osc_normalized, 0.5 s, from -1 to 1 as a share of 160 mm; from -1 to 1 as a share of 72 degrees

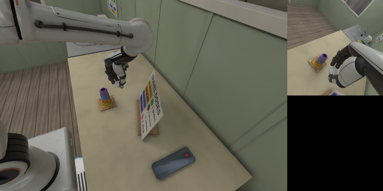R 483 198 200, 1 -2 -100, -31 95 -2, 30, tips 22 40 177, 34 90 178, 8 92 178, -15 60 80, -31 59 73. Base. Camera 368 -295 625, 32 61 -72, 90 -44 4

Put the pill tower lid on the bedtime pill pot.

[-0.227, 0.365, -0.178, 0.002, -0.003, 0.210, 0.78, 0.000, 0.000, 0.000, 0.000, 0.000, 0.000, 0.000, 0.000, 0.000, 0.000, 0.000, 0.000, 0.000, 0.000, 0.000, 0.000, 0.000, 0.000]
